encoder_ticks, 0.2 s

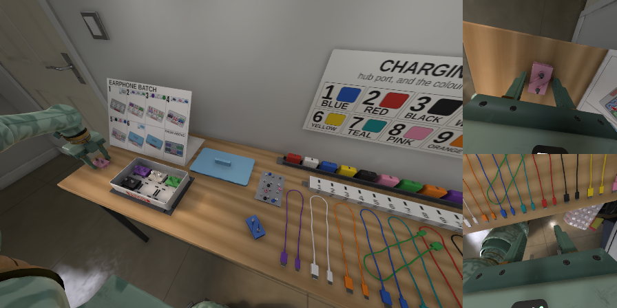R joints 121 107 -96 135 139 -127 73, 304 -439 931, 1 0 -100, 0 -100 0, 56. L joints 102 75 -120 47 134 -80 78, 425 702 778, 0 1 -100, 100 -6 0, 52. Torso joints 224. Base. Camera 194 28 1260, 67 24 -70, 34 -94 0
3429,3271,958,3588,3628,608,2883,56,3213,2898,686,2588,3574,1136,2938,52,224,0,0,2048

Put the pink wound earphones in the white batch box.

3429,3271,958,3588,3628,608,2883,56,3214,2900,686,2590,3572,1136,2939,27,224,0,0,2048
